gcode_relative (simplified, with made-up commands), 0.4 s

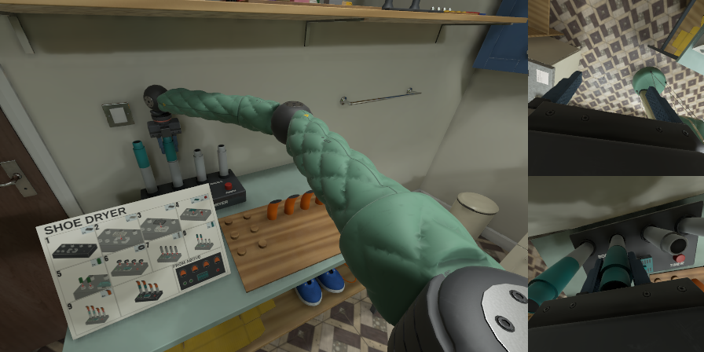R 1035 -222 254, 9 -2 -100, -17 -99 0, 40. L 527 693 539, 0 0 -100, 0 -100 0, 110. Base. Head -35 33. Camera 135 -48 668, 68 -49 -54, -58 -81 1

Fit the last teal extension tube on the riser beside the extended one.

T1 G91 G1 X0.2 Y0.3 Z-6.1 A0.0 B0.0 C0.0 S29.2
T2 G91 G1 X-0.3 Y-0.1 Z0.2
